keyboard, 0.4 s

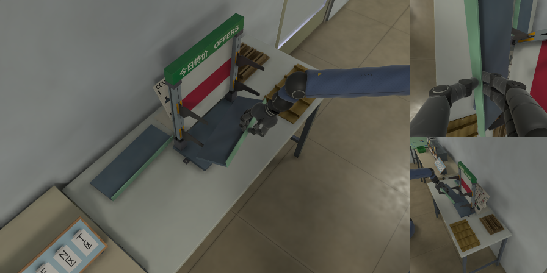R 176 1169 876, -36 91 22, -71 -41 57, 2, tips 0 -11 175, 15 11 178, -15 16 180. Base. Camera 1399, -1 81 58, 100 1 0

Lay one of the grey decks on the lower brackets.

> a25 f4 w71 i2 e2 l1 x2 thumb 0 -1 1 middle 0 -2 0
